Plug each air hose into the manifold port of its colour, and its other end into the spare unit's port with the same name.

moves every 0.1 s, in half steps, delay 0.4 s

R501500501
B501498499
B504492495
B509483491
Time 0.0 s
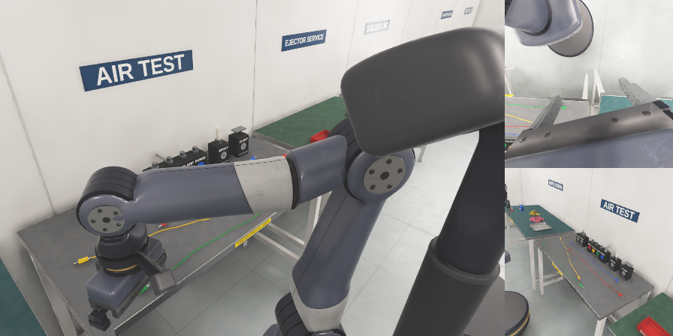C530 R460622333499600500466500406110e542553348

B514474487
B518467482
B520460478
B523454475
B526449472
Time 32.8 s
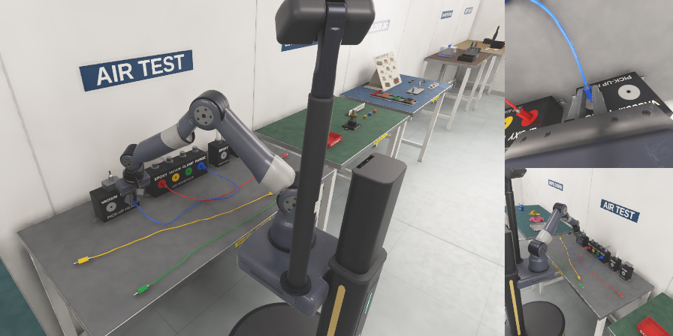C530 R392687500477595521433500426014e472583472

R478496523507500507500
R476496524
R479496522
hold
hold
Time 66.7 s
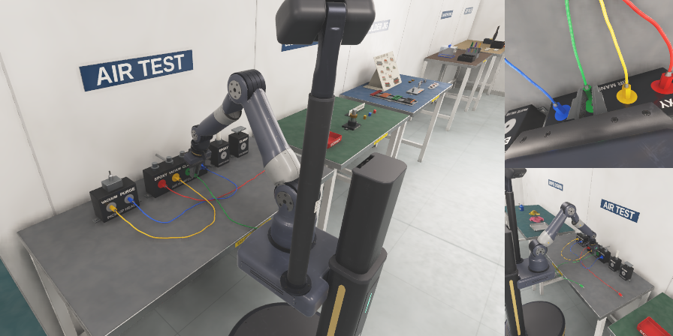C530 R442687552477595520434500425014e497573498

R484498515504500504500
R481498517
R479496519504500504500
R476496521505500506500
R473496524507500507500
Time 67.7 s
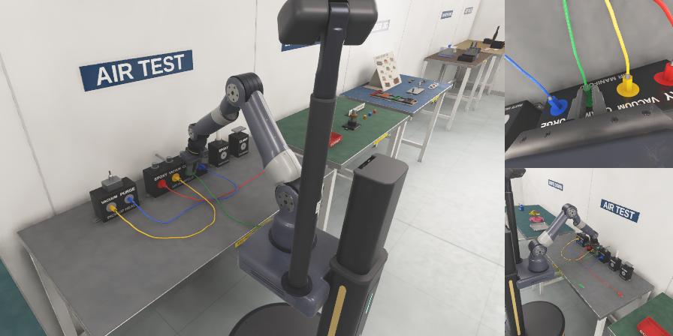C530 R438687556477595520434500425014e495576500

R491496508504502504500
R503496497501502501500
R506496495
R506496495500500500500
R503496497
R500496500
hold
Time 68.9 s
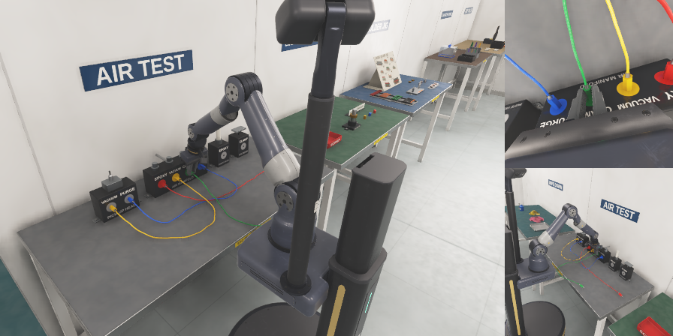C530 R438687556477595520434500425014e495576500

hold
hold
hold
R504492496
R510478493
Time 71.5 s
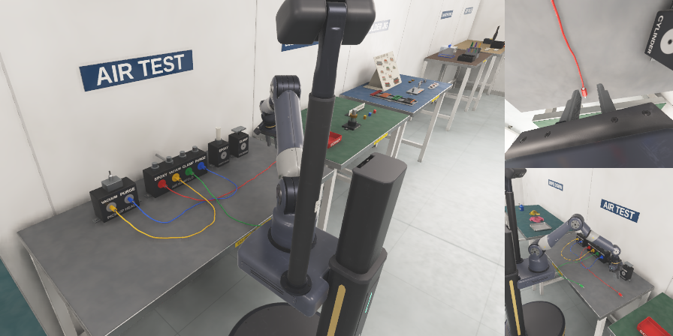C530 R533680613517595525417500556032e530582524

R506506503
hold
hold
hold
hold
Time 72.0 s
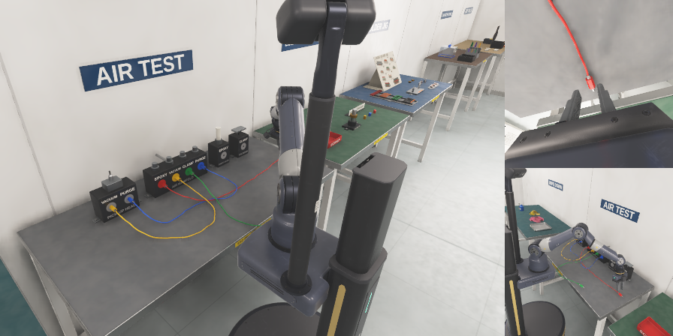C530 R545689621520595523425500566032e536594534

R497498497
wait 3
R499512501
R500528506
R504538510
R508538509
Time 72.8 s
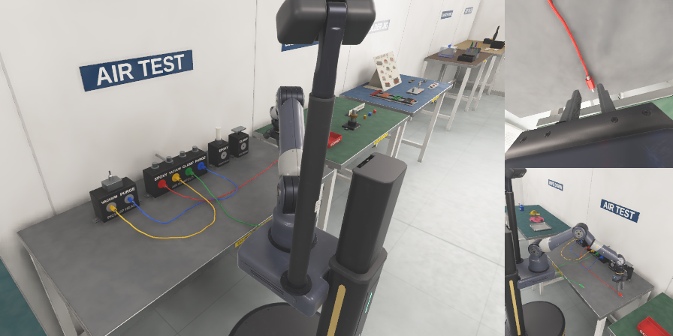C530 R545689621520595523424500566032e536594534

R507528505
R504516502
hold
hold
hold
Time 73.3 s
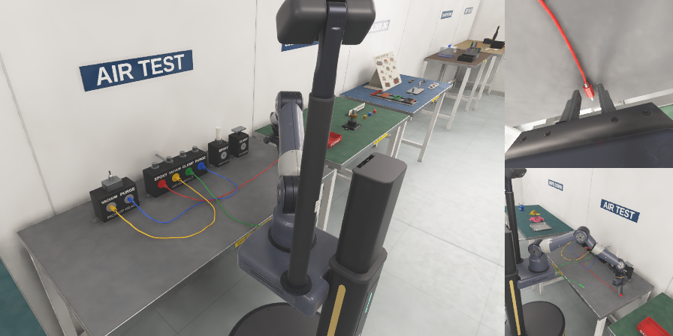C530 R546698623520595523424500566032e536600537

R499498499500500500468
hold
hold
hold
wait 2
R499490496
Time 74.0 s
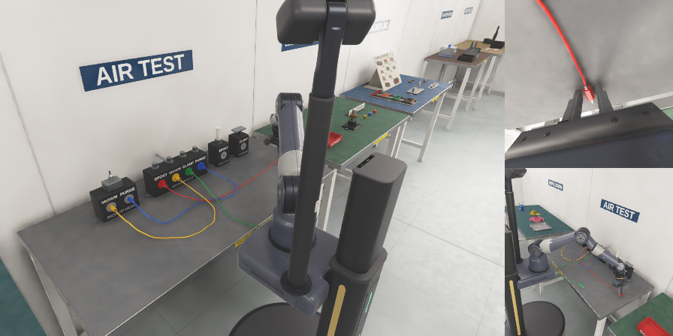C530 R546699624520595523424500566027e536601538

R496478496
R486458491500492500500
R474440483500480500500
R462436475500466500500
R452448468500454500500
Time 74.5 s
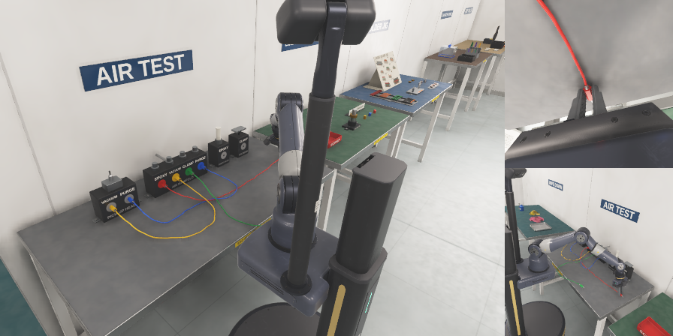C530 R546699623520595523424500566014e536601538

R445462463500448500500
R440472457501446501500
R439482456500446503500
R439488456499446501500
R437494454500446500500
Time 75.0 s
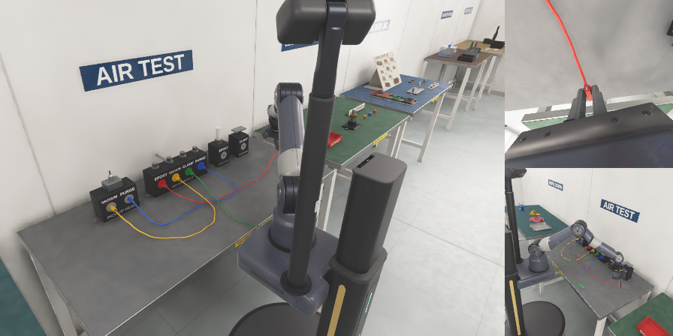C530 R538685619514595527411500546014e534589530

R437498451500444500500
R437500451500446500500
R436500453500446500500
R436502453499446501500
R436502453499446501500
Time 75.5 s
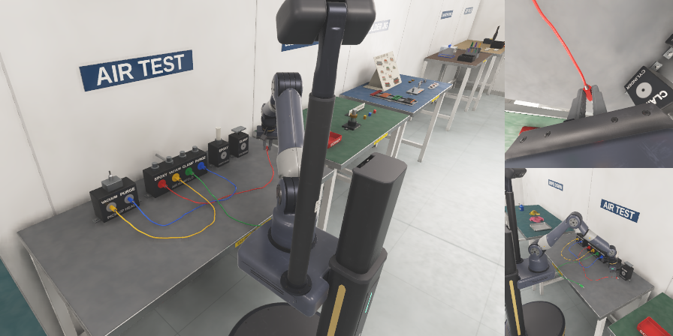C530 R521681607499595531400500496014e530578520

R430504452500446500500
R422506455500448500500
R416512463500460503500
R411520475499480501500
R423522489500494500500
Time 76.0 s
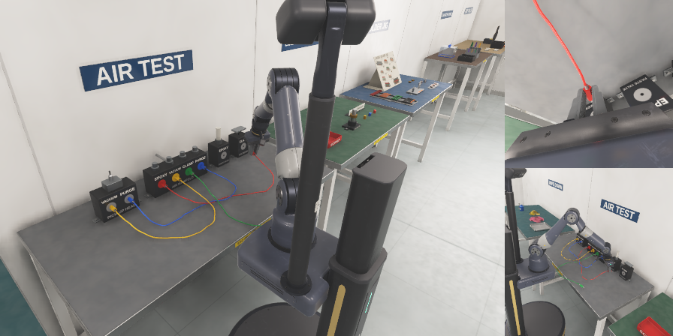C530 R504682594484595526415500447014e526574515

R449518500
R476510506
R493504504
hold
hold
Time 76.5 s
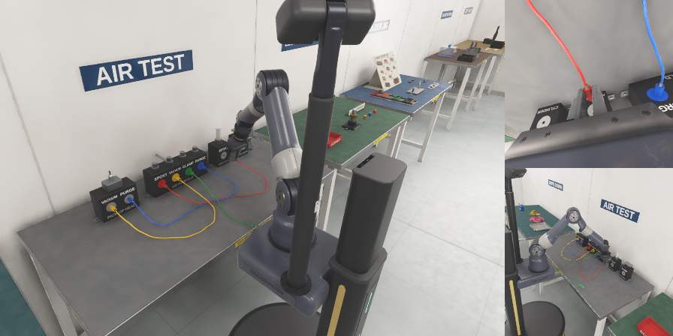C530 R483685586477595520434500425014e517576514

hold
hold
hold
R503498500
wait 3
R501498507
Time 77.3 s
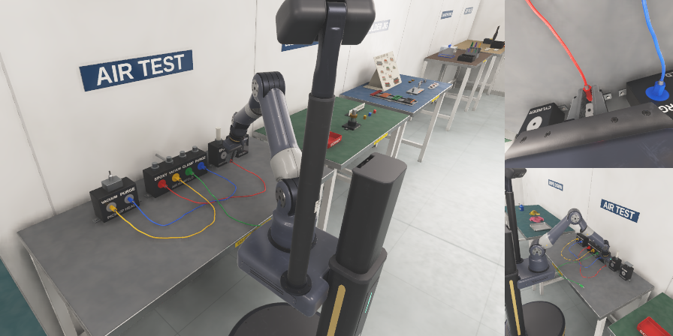C530 R478688587477595520434500425014e515578516

R501498516500498500500
R500498518
R498498518
R495498515
R494498514
R491498511
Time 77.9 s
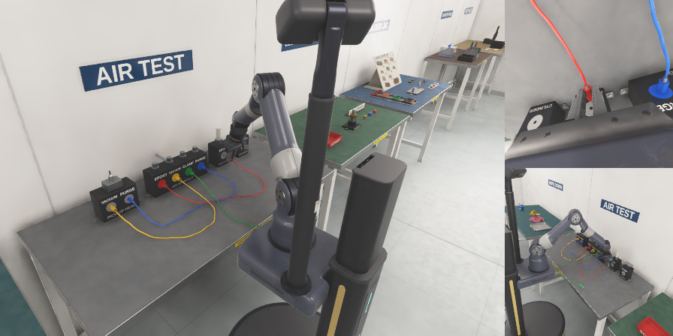C530 R478687589477595520434500425014e515579517

R490500509
R490498509
R488498511501500501500
R484498512503500503500
R481496515504500504500
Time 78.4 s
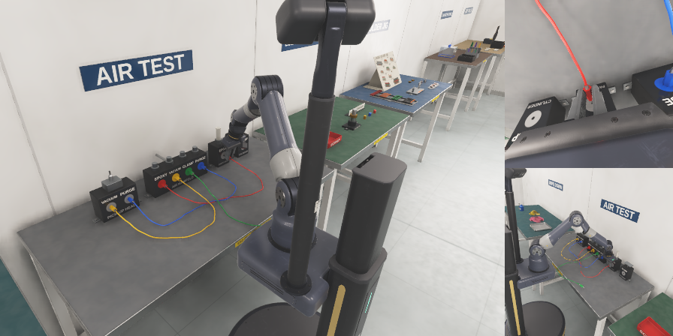C530 R476687593477595520434500425014e514581519

R481496515
R478496520507500505500
R476496521
R481496517
R481496517
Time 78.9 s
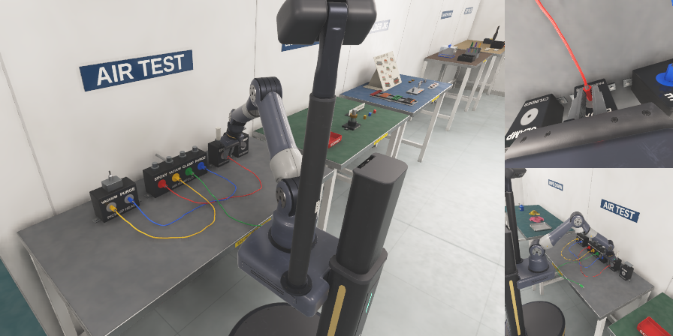C530 R474687595476595520434499425014e513583521

hold
R479496516507500507500
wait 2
R491496505504500504500
R502496496501500501500
R505496493500500500500
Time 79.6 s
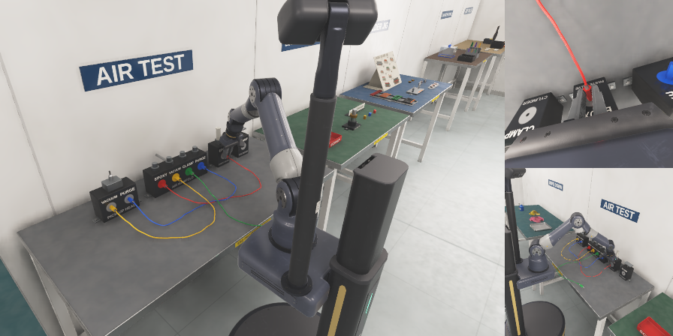C530 R473687596477595520434500425014e512585521

R505496493
R502496496
R499496499
hold
hold
hold
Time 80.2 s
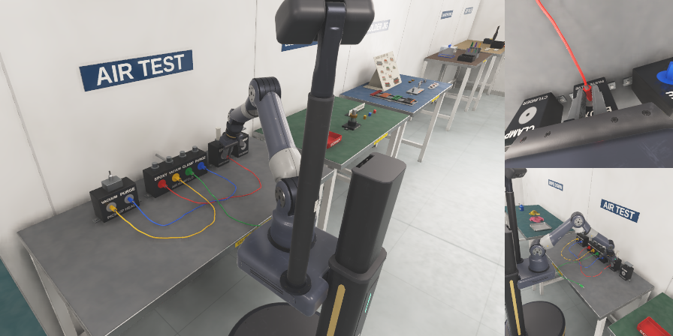C530 R473687596477595520434500425014e512584521

R500498497500500500518
hold
hold
R501498499
R506494495
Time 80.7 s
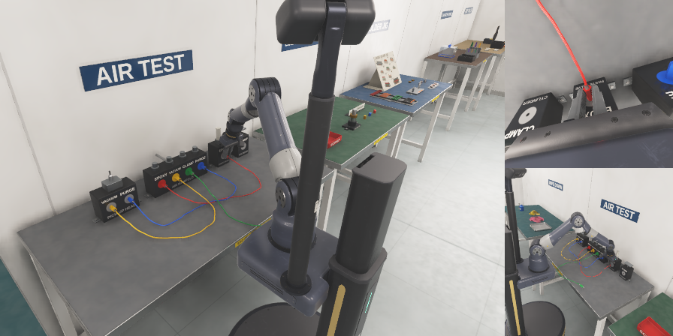C530 R473687596477595520434500425014e512584521

R515488487
R531478475500504500500
R552466459500510500500
R564462448500522500500
R571468447501538499500
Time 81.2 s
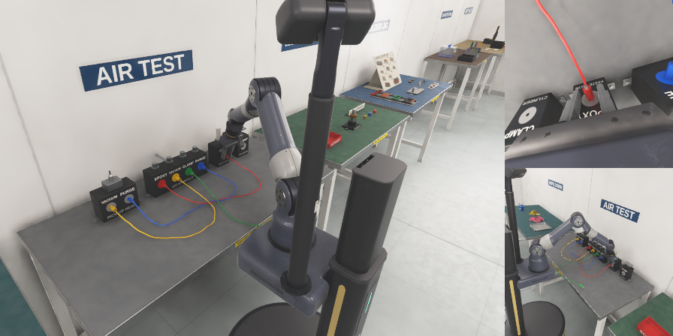C530 R474687596477595519434500425032e513583520

R571476450500548500500
R570480453500552500500
R573484453499554499500
R573490453499552499500
R573494453500552500500
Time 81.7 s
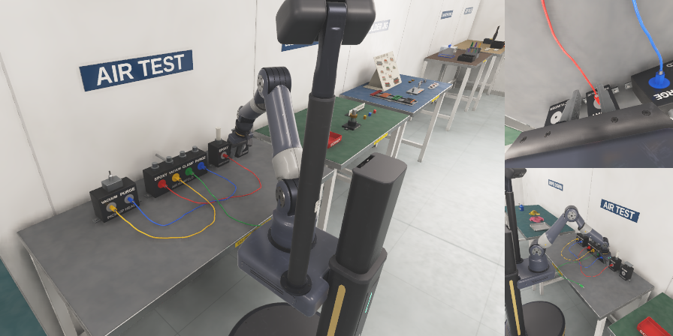C530 R485680586480595523425500434032e520571510

R573496453500552500500
R573500453499552499500
R575502454500552497500
R576506453501552499500
R575510452500552500500
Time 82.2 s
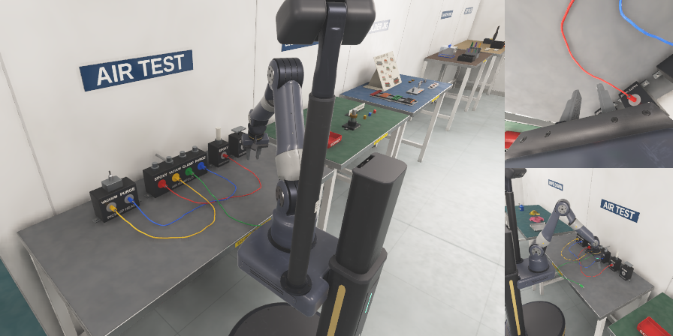C530 R507676572494595530402499482032e527562497

R573516453499552499500
R570522453499552499500
R567530455500548500500
R565540455500540500500
R551542464500528500500
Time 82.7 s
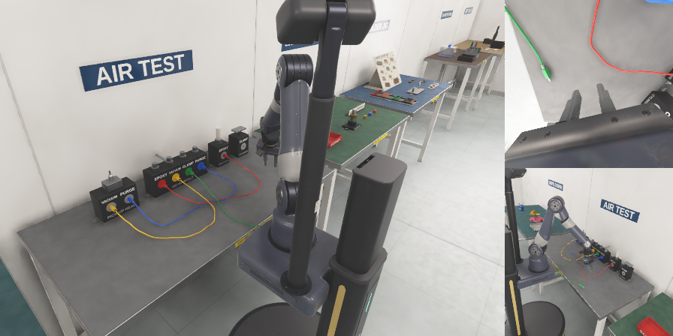C530 R527677559509595530405499530032e533558489

R531534478
R516522488
hold
hold
hold
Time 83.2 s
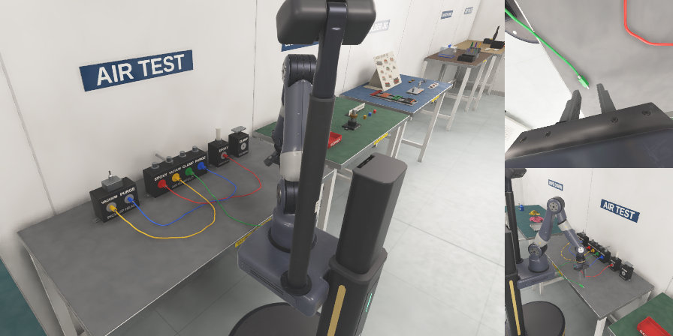C530 R544686547519595524424499565032e536559491

hold
hold
R499500501
hold
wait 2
R503508500500494500500
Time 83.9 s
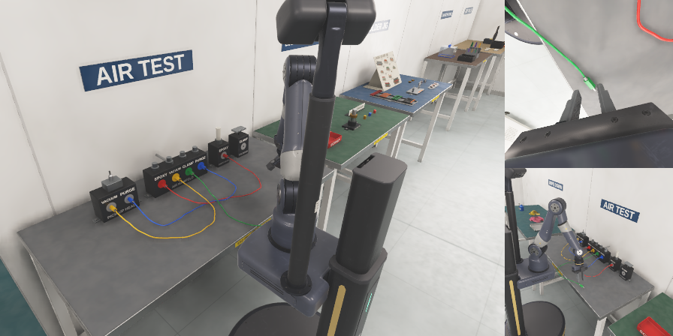C530 R546689546520595523424499565032e537560493

R506516503500486500500
R508526503500472500500
R508532506501464499500
R507534507500472500500
R504530507500484500500
R503522506500492500500
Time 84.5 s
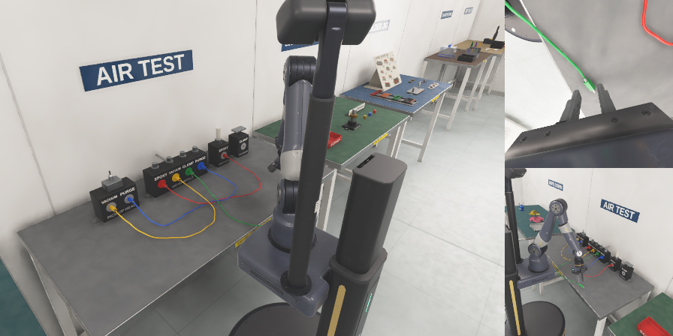C530 R547692547518595525419499559032e537560495

R503512503
hold
R500500500
hold
hold
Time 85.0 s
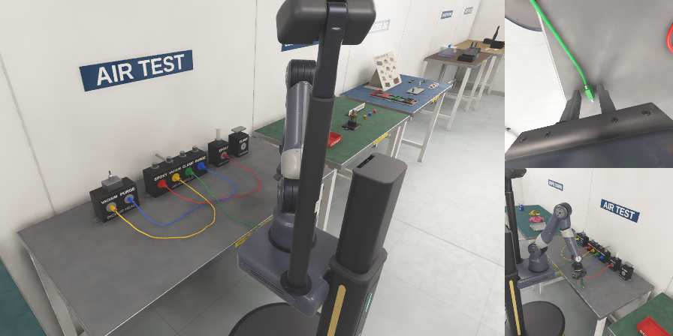C530 R548699548513595528410500543032e540565503

R500498500500500500468
hold
hold
hold
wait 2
R500498500
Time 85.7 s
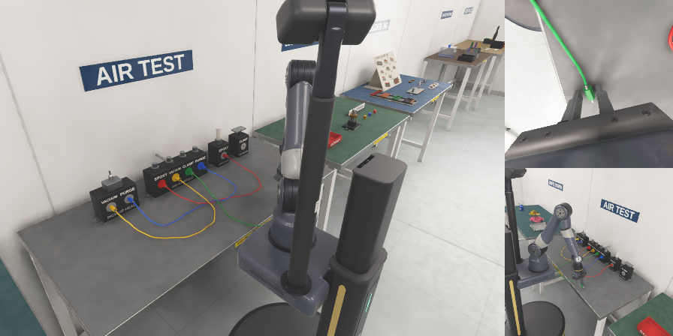C530 R548700549513595528410500543023e540565504

R497486503
R494468508500498500500
R485444522500488500500
R472428538500474500500
R457434557500460500500
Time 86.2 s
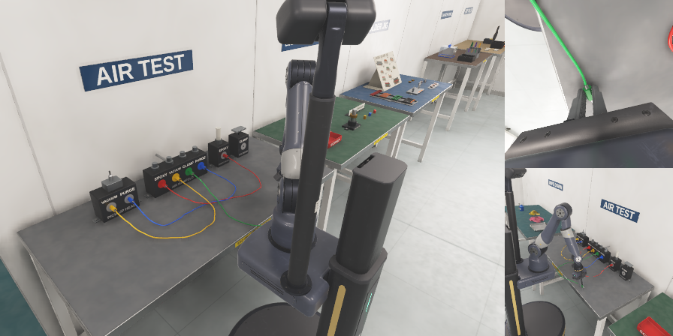C530 R548699549513595528410500543014e540565504

R445452576500448500500
R442472588500442500500
R440486592501440501500
R439498590501442501500
R437502589501442501500
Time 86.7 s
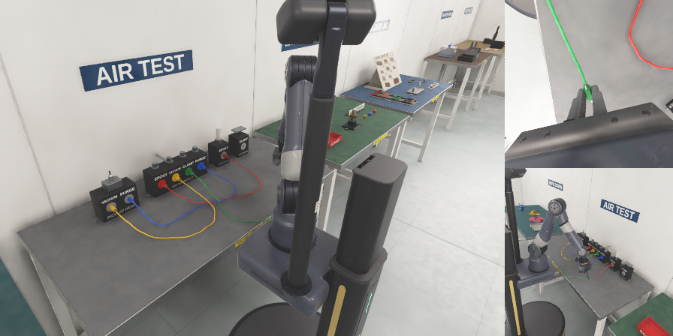C530 R542685557508595530404500526014e538560494

R437506589500442500500
R436508587500442500500
R435510586501442501500
R435512583501444501500
R436518579501456501500
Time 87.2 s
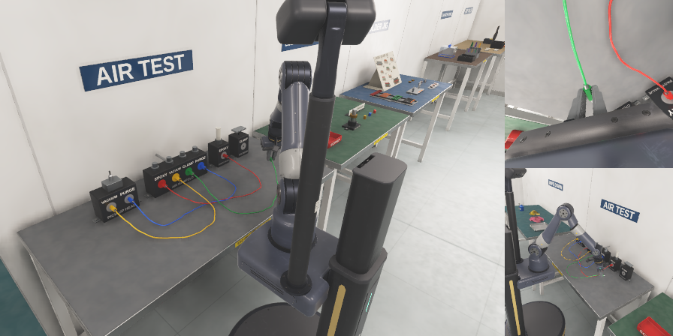C530 R524682584490595529405500468014e535566506

R438520572501470501500
R453516553503484500500
R473510530
R489502512
hold
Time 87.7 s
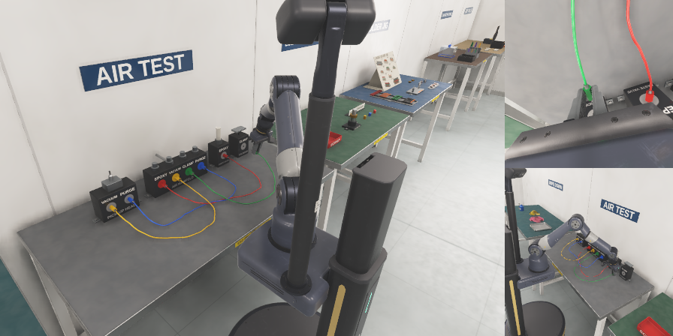C530 R506686607478595521431499428014e530582524

hold
hold
hold
hold
R502498496
hold
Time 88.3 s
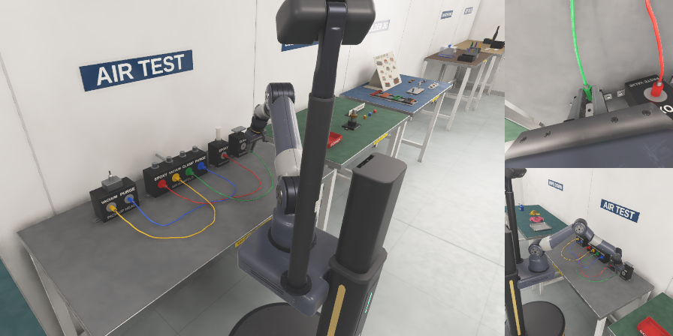C530 R501688613477595521434500425014e526590530

hold
R501498499
hold
R501498504
R501496513
R500496518499500499500
R498496518
R493498517
R492498515
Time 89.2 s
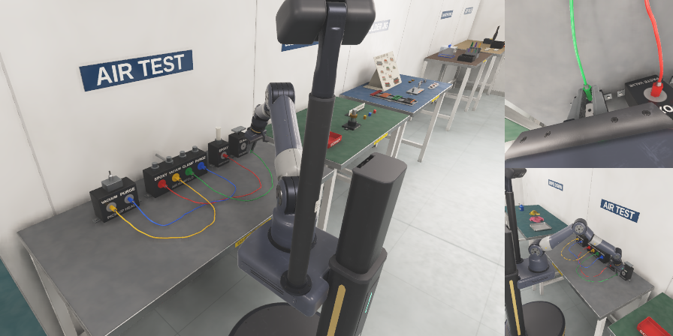C530 R501688614477595521434500425014e526590530

R492498512
R491498511
R488498511501500501500
R487498509
R487496509503500503500
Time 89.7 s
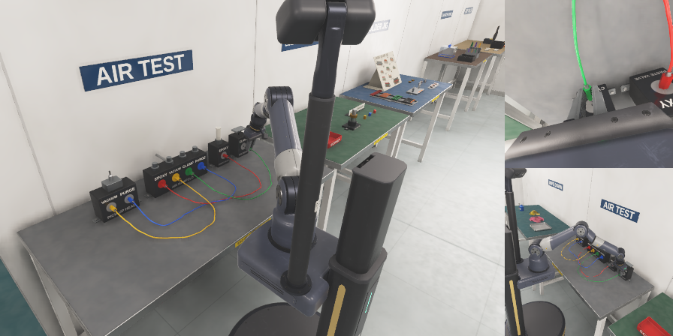C530 R500687619477595520434500425014e526595533

R482496513504500504500
R479496519
R479496519507500505500
R476496521
R475494523
